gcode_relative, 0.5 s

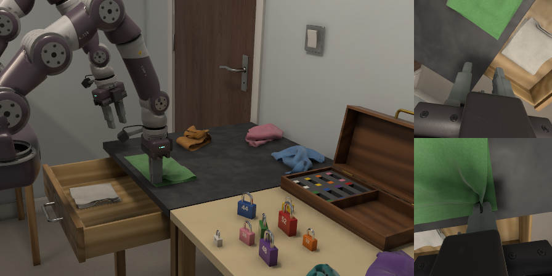R 445 -130 839, 1 0 -100, 0 -100 0, 3. L 424 151 930, 21 0 -98, -92 -34 -20, 35. Base. Camera -10 -1277 1363, 45 84 -31, 88 -47 2

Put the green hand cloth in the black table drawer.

T1 G91 G1 X9.2 Y-15.8 Z22.6 A0.0 B0.2 C0.1 S32.5
